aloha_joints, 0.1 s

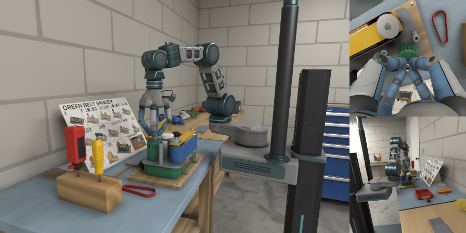R joints 14 -86 22 83 0 75 45, 354 355 172, 0 0 -100, 89 45 0, 13, tips 0 -16 156, 16 0 156, 0 16 156, -16 0 157. Torso joints 573. Base. Camera -93 1059 370, 45 -88 -17, -89 -46 1
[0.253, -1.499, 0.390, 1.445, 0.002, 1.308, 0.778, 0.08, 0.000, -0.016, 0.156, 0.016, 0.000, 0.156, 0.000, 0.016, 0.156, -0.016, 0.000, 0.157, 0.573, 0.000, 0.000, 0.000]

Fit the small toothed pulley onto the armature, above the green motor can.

[0.257, -1.504, 0.397, 1.457, 0.002, 1.290, 0.778, 0.00, 0.000, -0.008, 0.152, 0.003, -0.001, 0.150, 0.000, 0.002, 0.149, -0.001, -0.001, 0.150, 0.573, 0.000, 0.000, 0.000]
